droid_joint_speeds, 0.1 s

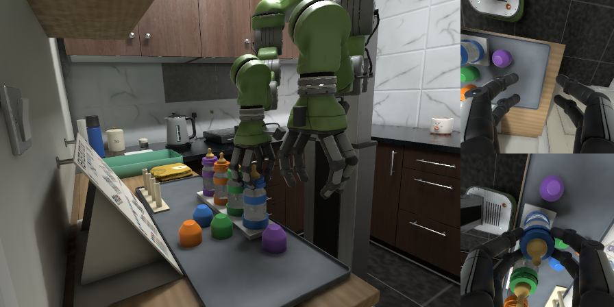R joints -49 38 11 57 130 135 161, 452 223 139, 0 0 -100, 95 30 0, 37, tips 19 -26 145, 18 27 146, -18 27 146, -18 -27 146. L joints 32 -8 85 33 54 -140 -61, 463 434 193, 0 0 -100, -12 99 0, 55, tips 18 35 147, 18 -36 147, -18 -35 146, -18 35 146. Torso joints 825. Base. Camera 804 759 354, -46 -86 -22, -87 48 -5

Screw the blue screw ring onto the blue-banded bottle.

[0.00, -0.02, 0.02, 0.02, -0.01, 0.02, -0.01, 0.69, 0.000, 0.000, 0.000, 0.000, 0.000, 0.000, 0.000, 0.000, 0.000, 0.000, 0.000, 0.000, 0.00, -0.03, 0.02, 0.01, 0.00, -0.01, 0.00, 0.56, 0.000, 0.000, 0.000, 0.000, 0.000, 0.000, 0.000, 0.000, 0.000, 0.000, 0.000, 0.000, 0.000, 0.000, 0.000, 0.00]
